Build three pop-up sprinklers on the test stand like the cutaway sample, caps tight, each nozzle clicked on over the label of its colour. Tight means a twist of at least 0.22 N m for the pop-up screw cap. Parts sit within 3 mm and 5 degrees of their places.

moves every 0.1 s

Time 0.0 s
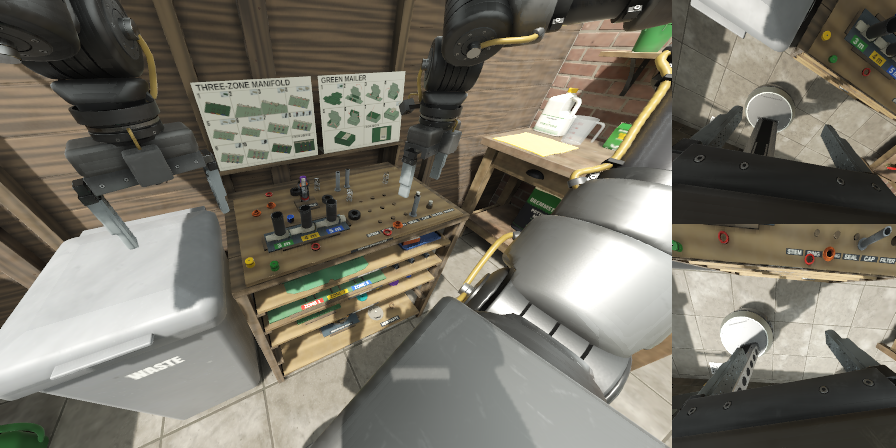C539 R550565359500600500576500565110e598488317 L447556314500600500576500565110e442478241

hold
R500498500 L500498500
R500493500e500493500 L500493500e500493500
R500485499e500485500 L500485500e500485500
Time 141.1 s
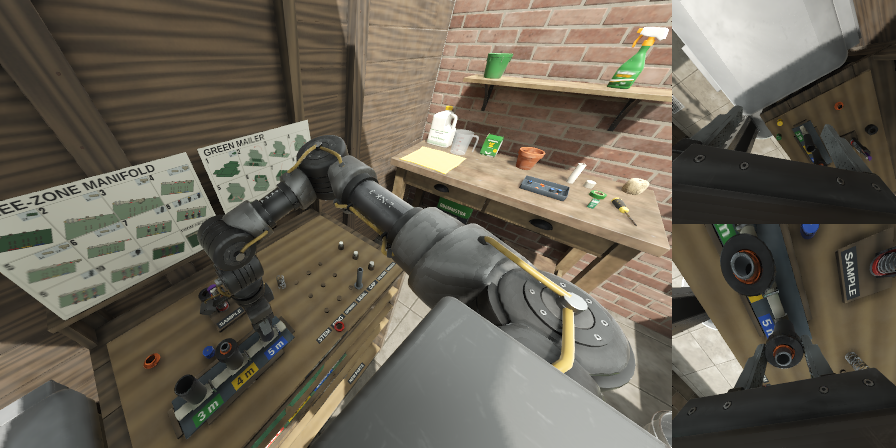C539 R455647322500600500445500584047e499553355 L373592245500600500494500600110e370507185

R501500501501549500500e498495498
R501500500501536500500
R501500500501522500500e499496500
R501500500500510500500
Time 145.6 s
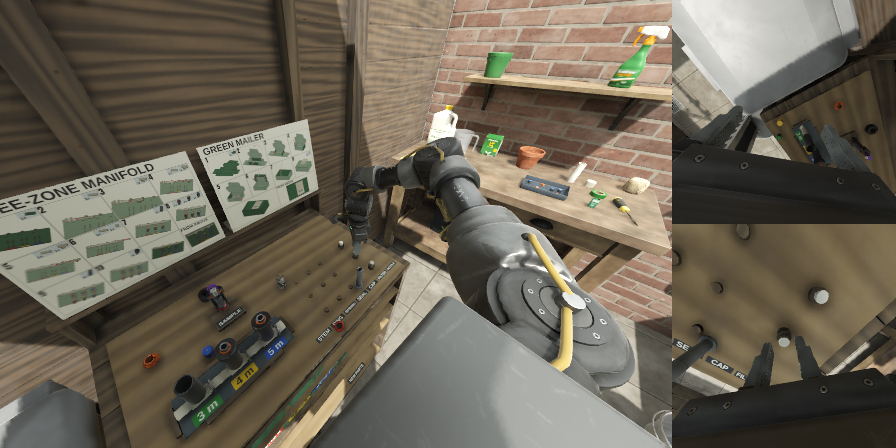C539 R523661402500600500489500599031e563559369 L372591245500600500494500600110e370507185

R500513500
hold
hold
R500500499500500500481
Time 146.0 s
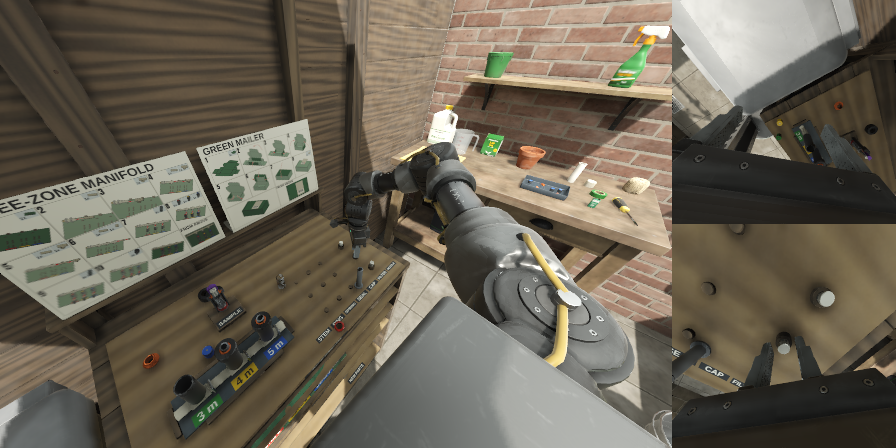C539 R523665402500600500489500599031e562561369 L372591245500600500494500600110e370507185

R500500500
hold
hold
hold
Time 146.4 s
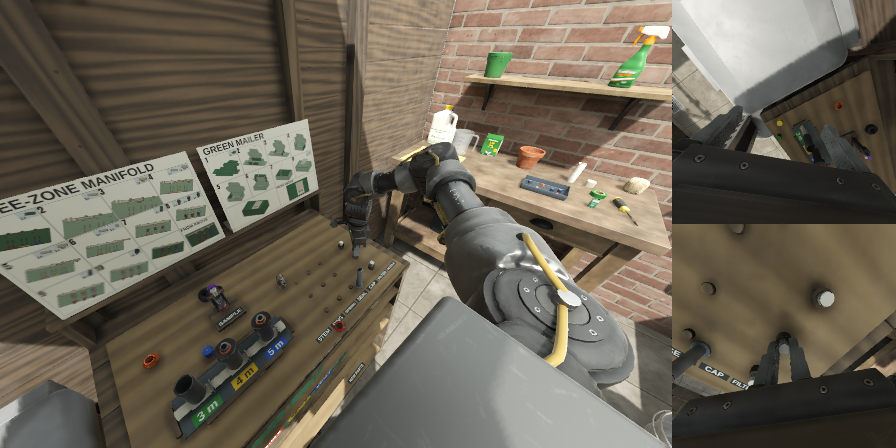C539 R523665402500600500489500599015e562561369 L372591245500600500494500600110e370507185

hold
R500498499500500500496
R500489499
R499478499
R495474494
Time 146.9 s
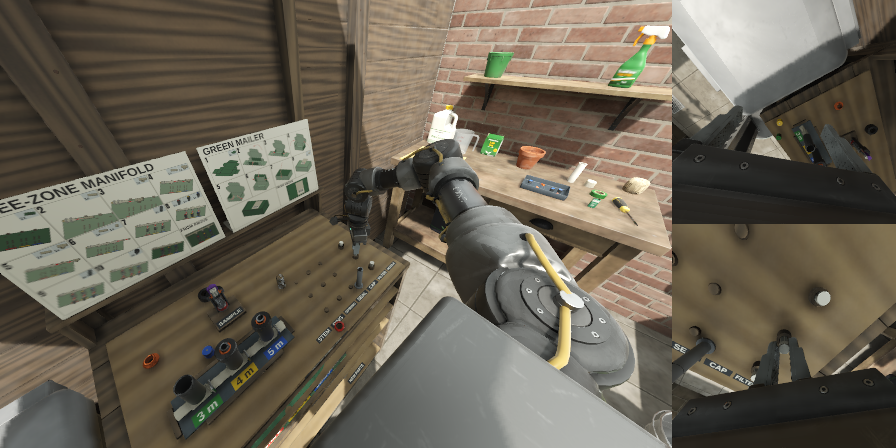C539 R523660402500600500489500599015e564558368 L372591245500600500494500600110e370507185

R488474486e503483500
R480477475e498483500
R473479467
R468481463
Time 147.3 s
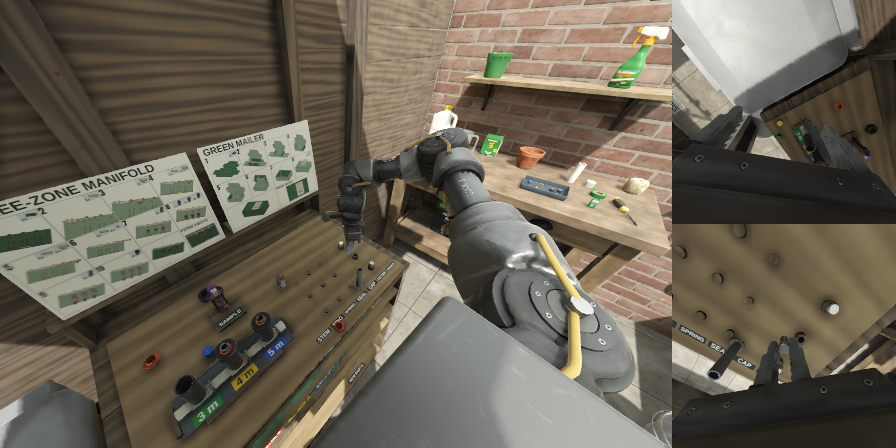C539 R515651392500600501489499599015e563552368 L372592245500600500494500600110e370507185

R468483462
R468484461
R467485461e476490501
R467486462e474491501
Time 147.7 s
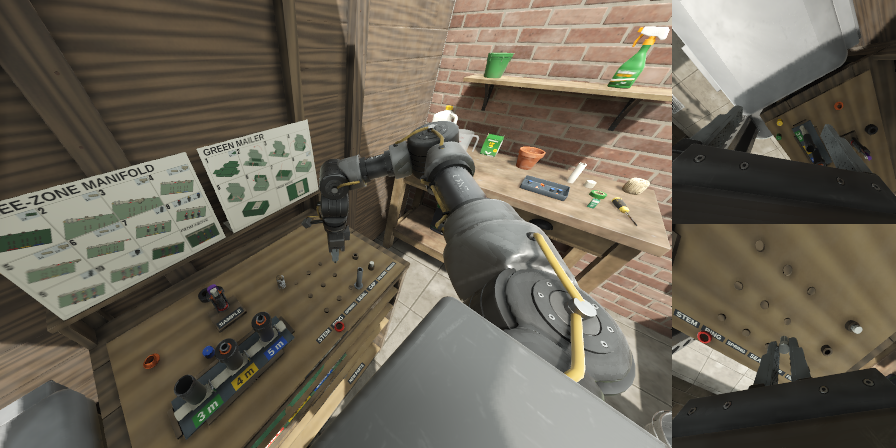C539 R501644376500600501489499599015e555549369 L372592245500600500494500600110e370507185

R467486461e471491500
R468487461e469492499
R467487461e465491497
R467487461e464491496
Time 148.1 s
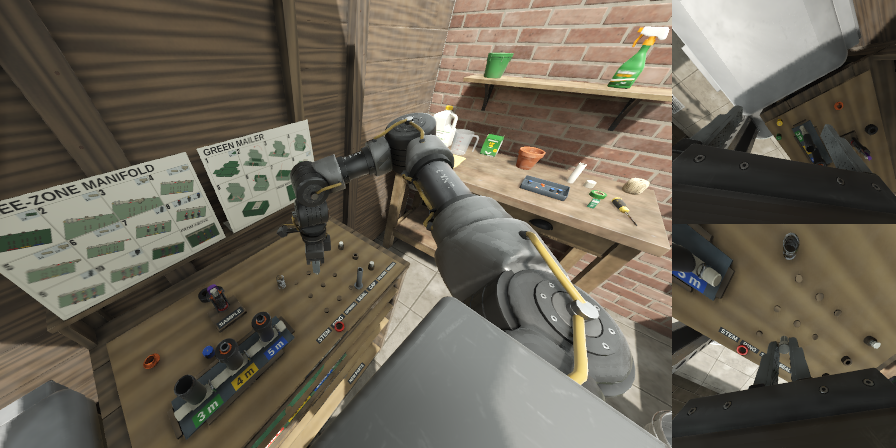C539 R487638359500600501489499599015e542545368 L372592245500600500494500600110e370507185

R467487461e459486492
R467487461e458480489
R468487461e459482487
R467486461e459487485
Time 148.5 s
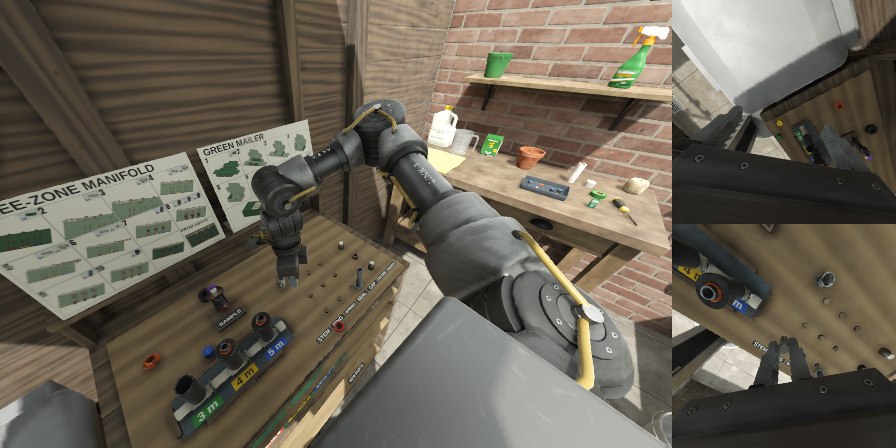C539 R473632343500600501489499599015e524538364 L372592245500600500494500600110e370507185

R467487462e460491484
R467488462e460492482
R470489465e464493481
R477495472e473496485
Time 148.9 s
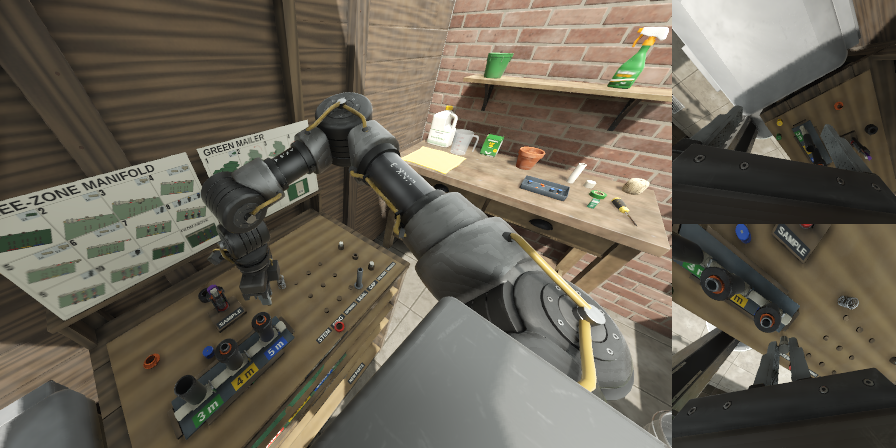C539 R459627327500600500489500599015e507535356 L372592245500600500494500600110e370507185

R485500481
R493502492
hold
R501500501
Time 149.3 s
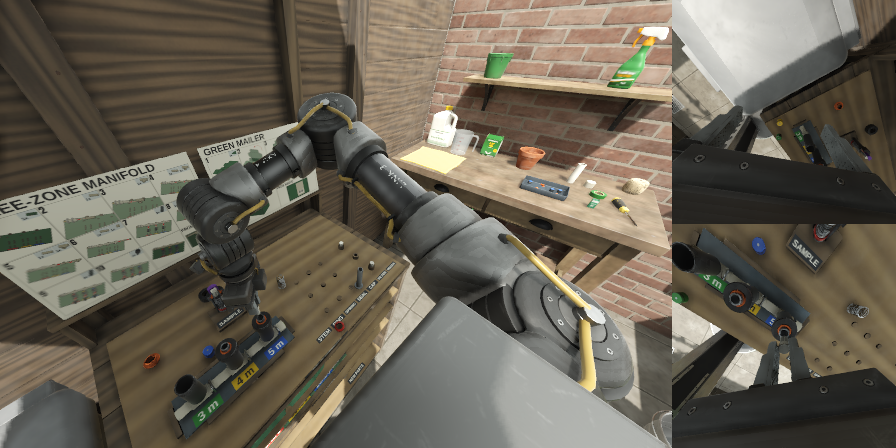C539 R455627322500600500489500599015e501535353 L372592245500600500494500600110e370507185

R501500500
hold
hold
hold
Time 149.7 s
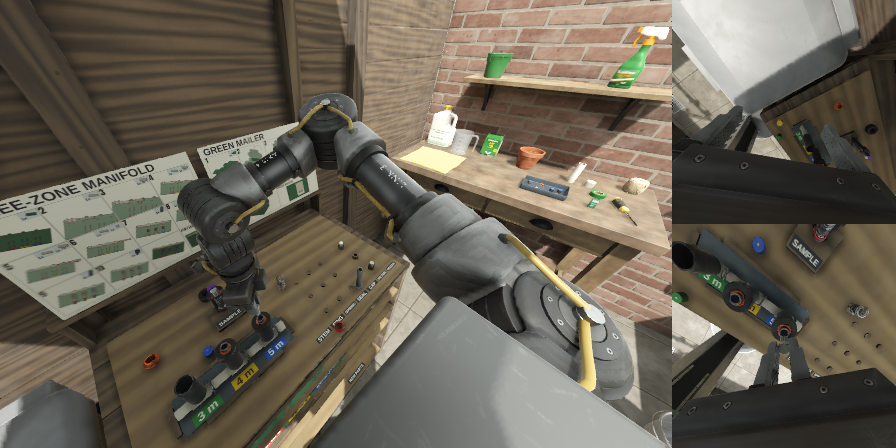C539 R455627322500600500489500599015e501535354 L372592245500600500494500600110e370507185

hold
R501509500
R500517500
R500519500
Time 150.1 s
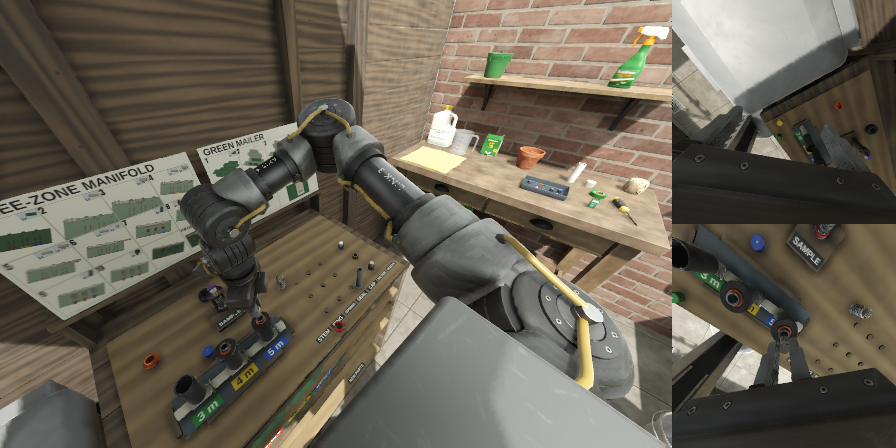C539 R455631322500600500489500599015e500538354 L372592245500600500494500600110e370507185

R500515500
R500515500500500501500
R501515500
R501510500
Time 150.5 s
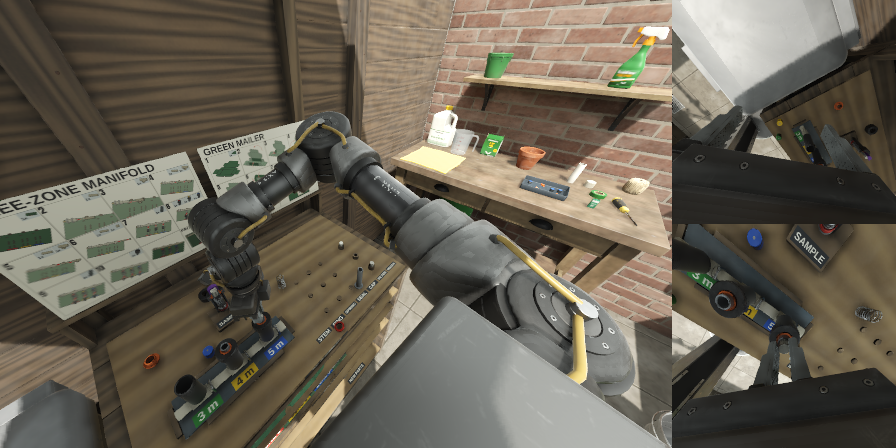C539 R455638322500600500489500599015e500543354 L372592245500600500494500600110e370507185

R500504500
hold
hold
hold
hold
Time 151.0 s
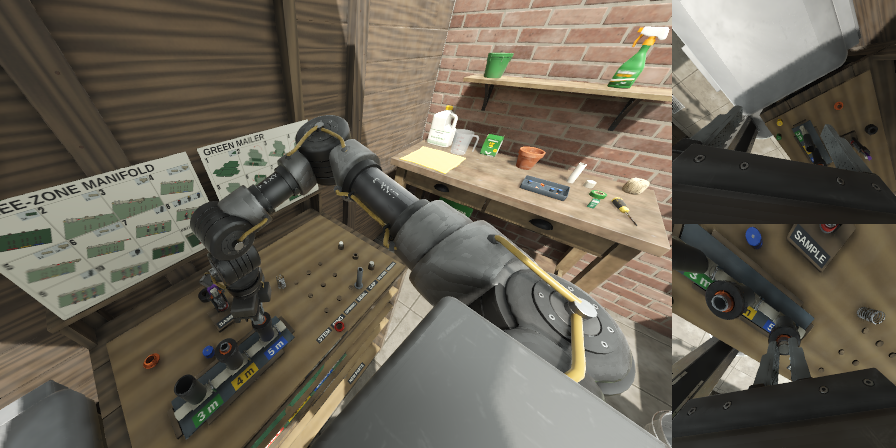C539 R455639322499600500489500599015e500544355 L372592245500600500494500600110e370507185

R501500500500500500511
hold
R500500500
hold
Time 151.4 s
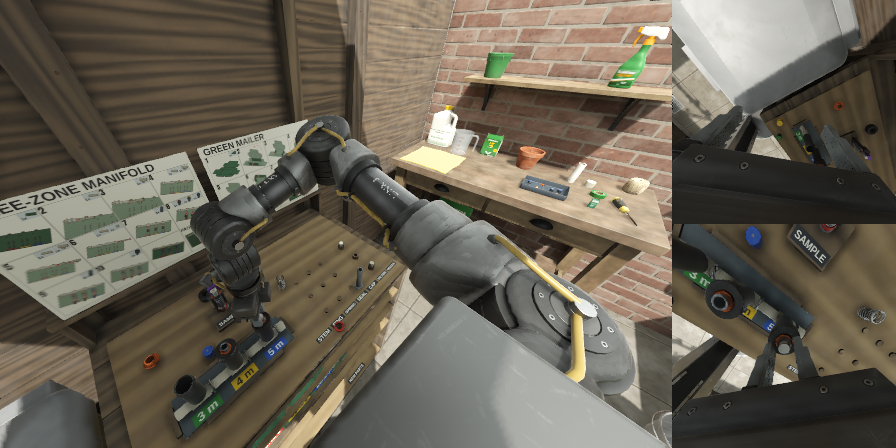C539 R455639322499600500489500599026e500544354 L372592245500600500494500600110e370507185

R500497500
R500490500
R506486501500500500520
R515487502
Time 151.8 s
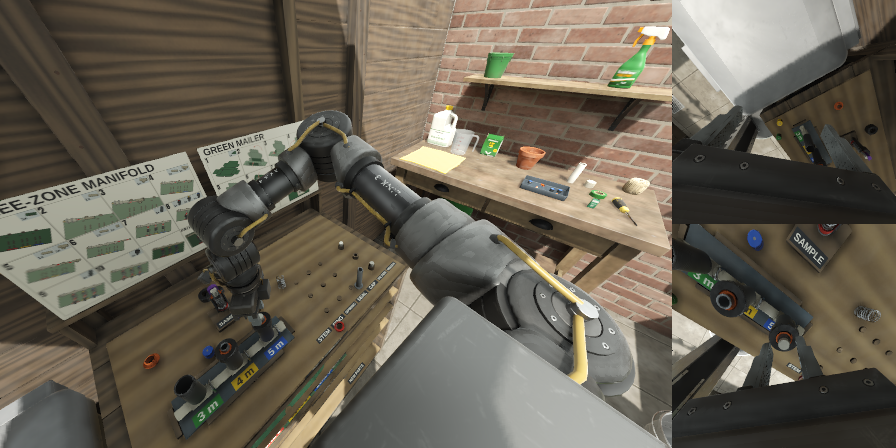C539 R456635322499600500489500599040e501541355 L373592245500600500494500600110e370507185

R527493505
R537502508e528497514
R544511509
R545516509
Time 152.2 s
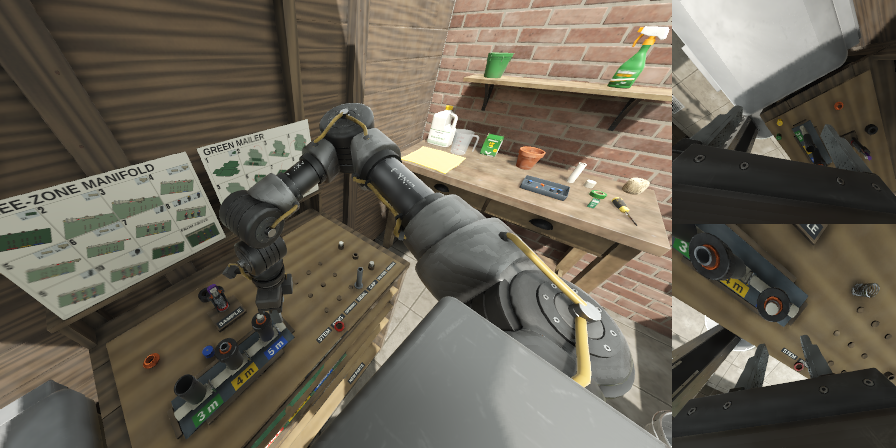C539 R470635325499600500489500599046e512540360 L372592245500600500494500600110e370507185

R545519509
R544521509
R544524508
R543525508
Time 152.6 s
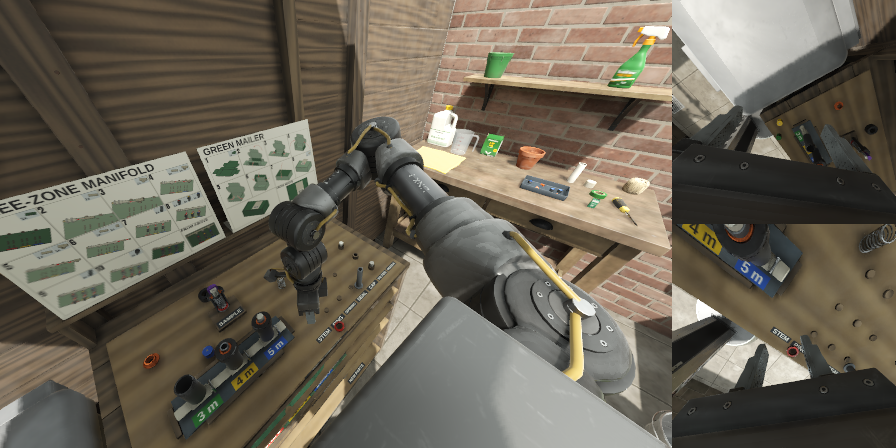C539 R489645329499600500489500599046e528548367 L372592245500600500494500600110e370507185

R540527508
R537530507e534523506
R529529505
R517524504
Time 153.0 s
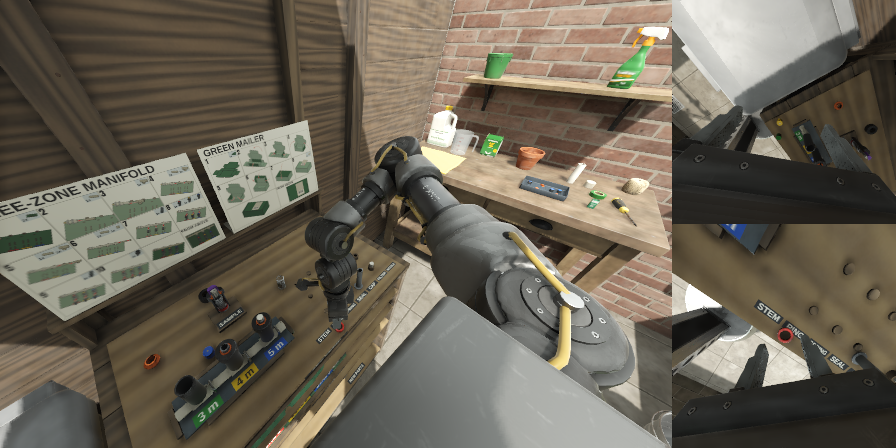C539 R504658331499600500489500599046e542559369 L372593245500600500494500600110e370507185

R508516502
R502506500
hold
hold
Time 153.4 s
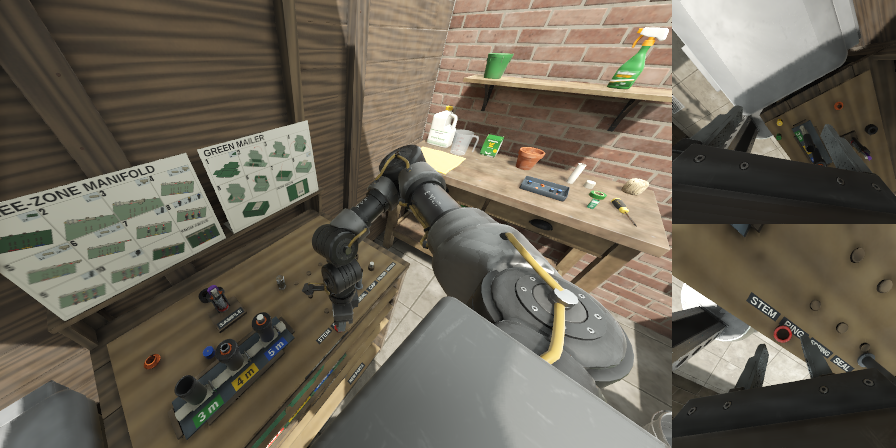C539 R507662332500600500489500599046e545563369 L372593245500600500494500600110e370507185

hold
hold
R498510499
R497520499
R499523499500500499500
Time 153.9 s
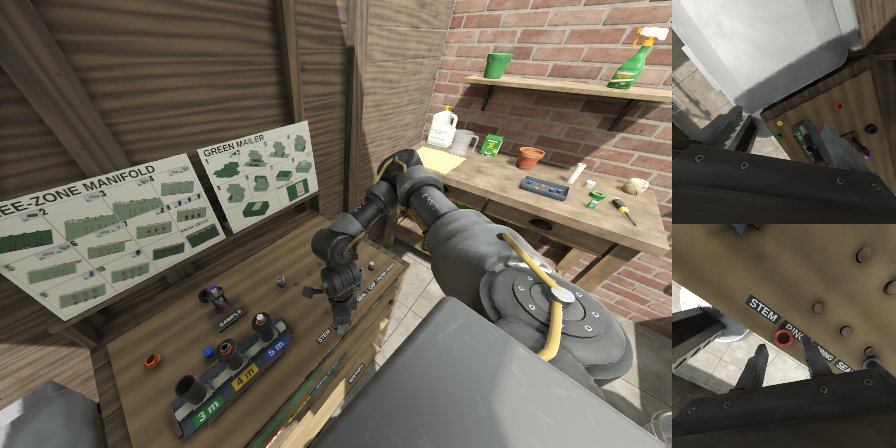C539 R506666332500600500489500599046e544566369 L372593245500600500494500600110e370507185

R500520500
R500513499
R500506499
R500501500
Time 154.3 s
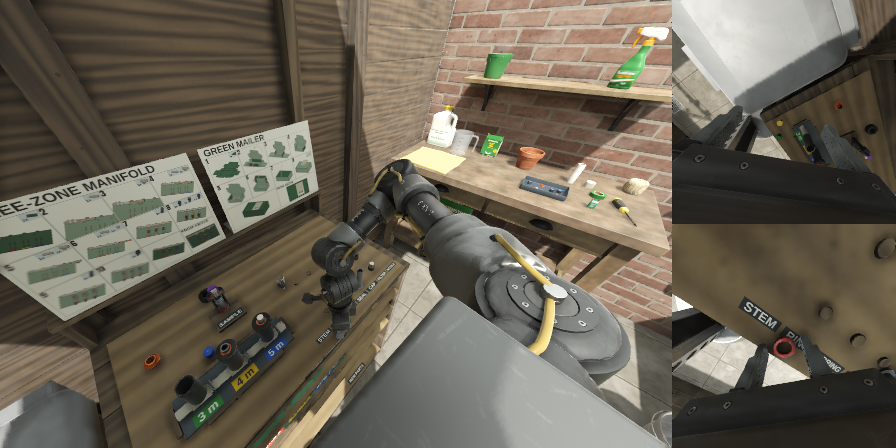C539 R506672331500600500489500599046e543571368 L372593245500600500494500600110e370507185

hold
R500500500500500500480
hold
hold
hold
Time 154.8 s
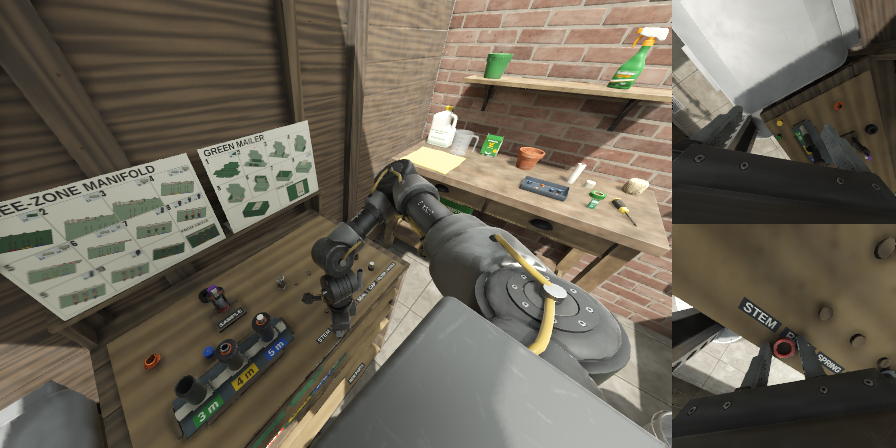C539 R506672331500600500489500599029e543571368 L372593245500600500494500600110e370507185

hold
hold
R500499500500500500496
R500496500
R501491501
